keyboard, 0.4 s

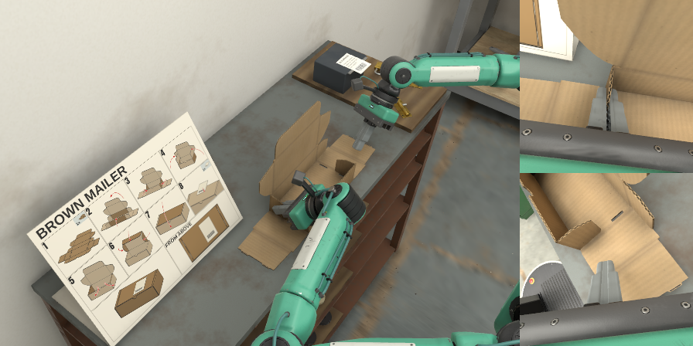R 261 1017 1037, -41 81 -42, -45 23 86, 0. L 51 1038 841, -62 63 46, 59 0 80, 2. Base. Camera 1891, 0 74 68, 100 0 0

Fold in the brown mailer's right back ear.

R> a25 f6 w48 k21 e25 l11 L> x2
